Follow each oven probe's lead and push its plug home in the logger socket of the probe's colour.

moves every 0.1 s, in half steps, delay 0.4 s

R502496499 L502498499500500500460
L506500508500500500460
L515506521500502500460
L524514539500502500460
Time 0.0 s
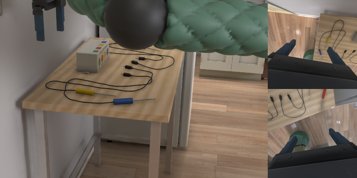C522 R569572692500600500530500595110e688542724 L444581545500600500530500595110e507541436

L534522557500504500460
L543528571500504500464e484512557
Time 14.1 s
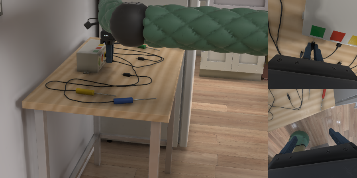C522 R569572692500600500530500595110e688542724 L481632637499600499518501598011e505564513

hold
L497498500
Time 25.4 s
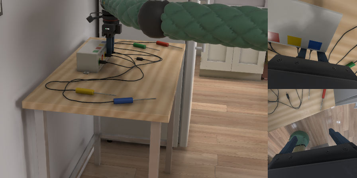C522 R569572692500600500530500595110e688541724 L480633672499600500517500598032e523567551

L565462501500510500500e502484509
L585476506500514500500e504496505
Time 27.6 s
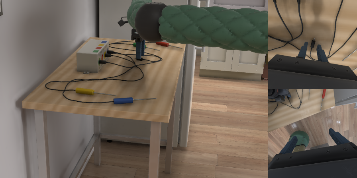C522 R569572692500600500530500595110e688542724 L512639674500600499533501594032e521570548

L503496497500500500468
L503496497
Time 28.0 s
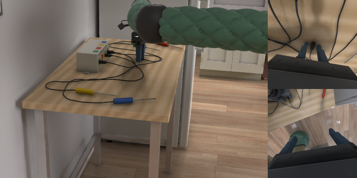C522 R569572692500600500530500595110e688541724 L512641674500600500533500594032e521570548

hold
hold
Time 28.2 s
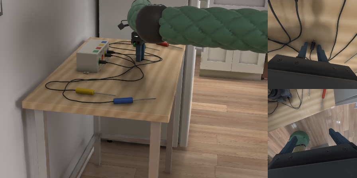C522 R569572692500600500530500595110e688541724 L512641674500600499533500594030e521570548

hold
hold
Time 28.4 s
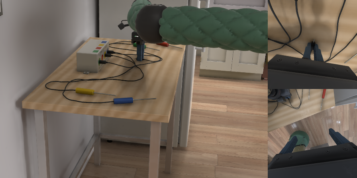C522 R569572692500600500530500595110e688541724 L512641674500600499533500594011e521570548

L499482496
L496466493
L490450488501498502500
L482442478501494502500
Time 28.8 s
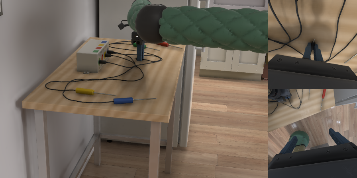C522 R569572692500600500530500595110e688541724 L512641674500600499533500594011e521570548

L466452458502492499500e484480477
L449466438500490500500e475486453
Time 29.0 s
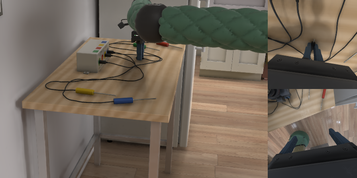C522 R569572692500600500530500595110e688541724 L512638674500600499533501594011e520569547

L441480424500488500500e471496449
L440494423499488498500e474506443
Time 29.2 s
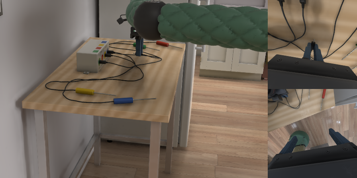C522 R569572692500600500530500595110e688541724 L510632672499600500531500595011e519566545

L435496427500490500500e478506454
L438508437500490500500e484516461
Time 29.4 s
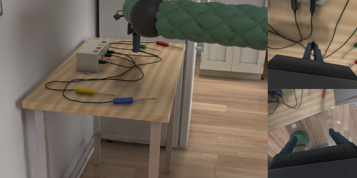C522 R569572692500600500530500595110e687541724 L504628665499600500528500596011e515563538

L446514462500492500500e496518488
L451520481
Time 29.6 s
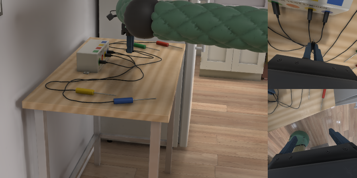C522 R568572692500600500530500595110e688541724 L498627657500600500524500597011e511562531

L467514494498498501500
L477514498
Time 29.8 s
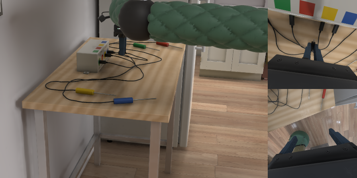C522 R569572691500600500530500595110e688541724 L491628650500600500520500598011e509563525

hold
hold
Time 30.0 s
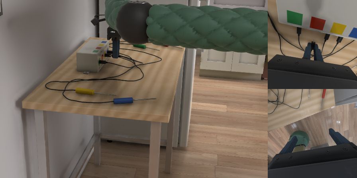C522 R569572692500600500530500595110e688541724 L485631649500600500518500598011e508564524

hold
L500496497
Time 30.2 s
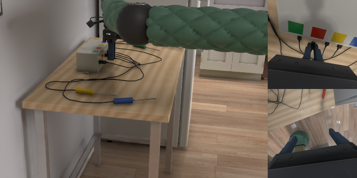C522 R569572692500600500530500595110e688542724 L482633648500600499518501598011e509565524

hold
L499496498
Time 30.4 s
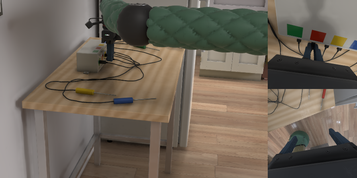C522 R569572692500600500530500595110e688541724 L482633648500600499518501598011e509565524

L497496500
L493496501
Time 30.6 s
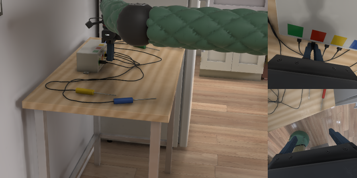C522 R569572691500600500530500595110e688541724 L482633648499600499518501598011e509565524

L490496500
L489496499
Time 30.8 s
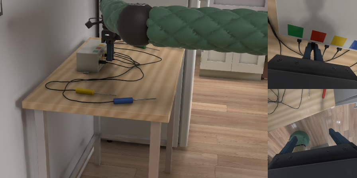C522 R569572692500600500530500595110e688541724 L482633648499600499518501598011e509565525

L487498500
L486496501
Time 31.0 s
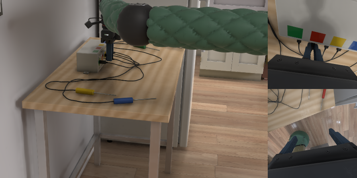C522 R569572692500600500530500595110e688541724 L481633649500600499518501598011e509565525

L484496500
L480496501
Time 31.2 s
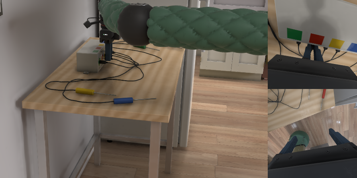C522 R569572692500600500530500595110e688541724 L480633649500600499518501598011e509566526

L478496502503500503500
hold
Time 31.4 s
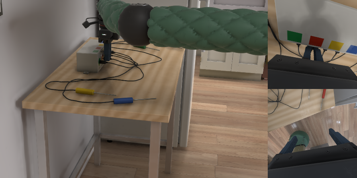C522 R569572691500600500530500595110e688541724 L479633649500600499517501598011e510566527

hold
hold
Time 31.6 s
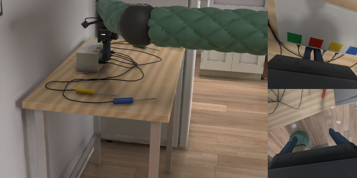C522 R569572692500600500530500595110e688541724 L478633649501600499518501598011e510566527

L493496501
L499496498
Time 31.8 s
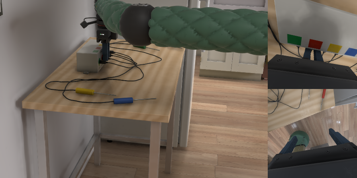C522 R569572692500600500530500595110e688541724 L478633649501600499517501598011e510566528

L503496497
L503496497
L503496497
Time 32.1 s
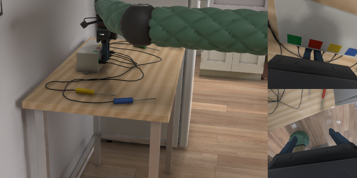C522 R569572692500600500530500595110e688541724 L478633649501600499517501598011e510567527

hold
hold
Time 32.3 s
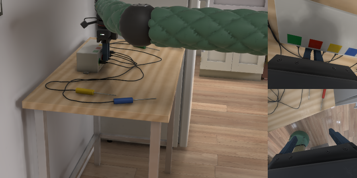C522 R568572692500600500530500595110e687541724 L478633649500600499517501598011e510566527

hold
L499496498
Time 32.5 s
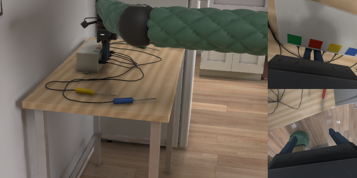C522 R568572692500600500530500595110e688541724 L478633649500600500517500598011e509566526

L494496499500500500521
hold
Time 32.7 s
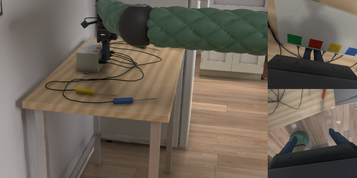C522 R569572692500600500530500595110e688542724 L478633649499600500517500598011e509566526

L496496498
hold
hold
